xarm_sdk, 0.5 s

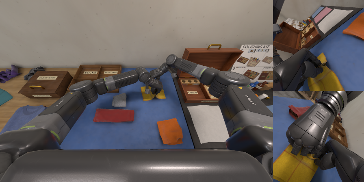R 534 -130 63, -1 2 -100, -9 100 2, 0, tips 15 35 124, 24 48 125, 4 49 126, -13 47 122, -28 49 109. L 444 -139 64, 5 -1 -100, -8 100 -1, 1, tips 15 -36 125, 21 -52 126, 4 -51 126, -13 -48 121, -27 -49 109. Base. Head 0 54. Camera 68 -2 623, 58 0 -82, 0 -100 0
right.set_servo_cartesian([534.0, -129.7, 63.0, 178.9, -0.4, -174.8])
right.set_gripper_position(0)
right.move_thumb(14.5, 34.6, 124.3)
right.move_index(23.8, 47.7, 124.9)
right.move_middle(3.8, 49.4, 125.8)
right.move_ring(-12.7, 46.6, 122.0)
right.move_little(-27.9, 49.3, 109.3)
left.set_servo_cartesian([443.7, -139.2, 63.8, -179.3, 2.8, -175.4])
left.set_gripper_position(6)
left.move_thumb(14.5, -35.8, 125.1)
left.move_index(21.1, -52.1, 126.2)
left.move_middle(3.7, -50.8, 126.0)
left.move_ring(-13.1, -47.6, 121.5)
left.move_little(-27.4, -48.8, 109.0)
base.move(0.0, 0.0, 0.0)
head.move(0.0, 54.5)

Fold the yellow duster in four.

right.set_servo_cartesian([534.0, -129.4, 50.3, 178.9, -0.3, -174.8])
right.move_thumb(17.1, 56.3, 116.4)
right.move_index(19.8, 36.0, 119.6)
right.move_middle(4.2, 43.7, 122.2)
right.move_little(-27.8, 50.0, 109.3)
left.set_servo_cartesian([443.2, -139.0, 44.4, -179.3, 2.8, -175.4])
left.set_gripper_position(0)
left.move_thumb(17.3, -59.6, 116.0)
left.move_index(20.1, -38.8, 120.4)
left.move_middle(4.4, -43.6, 122.3)
left.move_ring(-13.0, -46.9, 121.2)
left.move_little(-27.1, -49.1, 108.7)
base.move(0.1, 0.0, 0.0)
